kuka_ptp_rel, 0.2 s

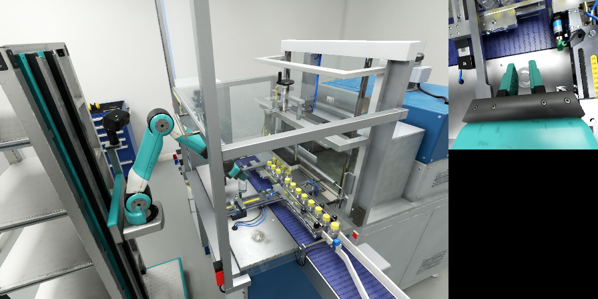R joints -4 21 122 3 -7 3, 736 -77 95, 70 0 -71, 0 -100 0, 22. Torso joints 642. Camera 378 -972 753, 25 85 -46, 94 -32 -7

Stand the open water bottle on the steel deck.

GRIP(31.1)
